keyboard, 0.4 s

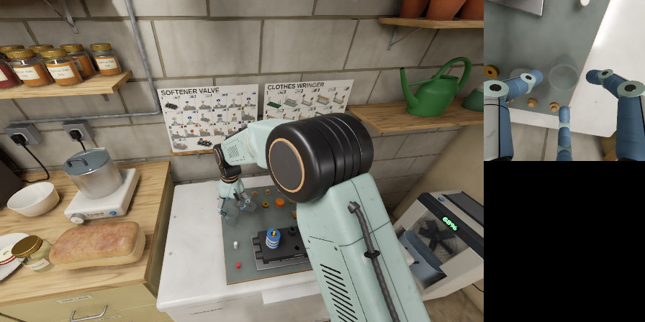R -40 593 459, 0 100 0, -99 0 11, 67, tips 0 -41 147, 36 21 147, -36 21 147. Base. Camera 704, 0 63 78, 100 0 0

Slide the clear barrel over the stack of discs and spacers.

> a1 f4 w1
